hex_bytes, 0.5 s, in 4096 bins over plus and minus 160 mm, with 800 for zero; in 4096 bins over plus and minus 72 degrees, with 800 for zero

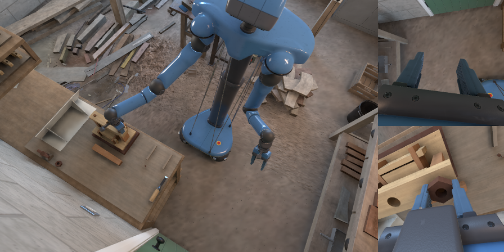R -390 1377 554, 1 100 0, 75 -1 -66, 39. L 495 1326 312, -4 84 -54, -72 35 60, 60. Base. Camera 2443, 5 92 39, 100 -5 0

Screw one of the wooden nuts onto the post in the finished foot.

8007FC7F68068012F66CB8008008008008008005D6800800800
